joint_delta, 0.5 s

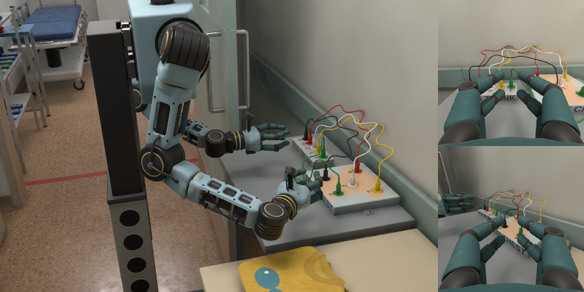R joints -21 -5 37 95 100 -84 -17, 368 -255 127, 70 71 0, 71 -70 5, 20, tips 19 -18 131, 19 18 131, -19 18 131, -19 -18 131. L joints -24 5 -42 96 62 46 19, 396 34 128, 100 0 -1, 0 -100 -3, 20, tips 19 18 131, 19 -18 131, -19 -18 131, -19 18 131. Torso joints 847. Base. Camera -62 -1286 750, 17 89 -42, 98 -21 -5

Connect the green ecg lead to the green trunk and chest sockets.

R474492512530516484507501t500500499i500500499m500501501r500499500 L471511489532488512492501t500500501i500499500m500500500r500500500 B500500500
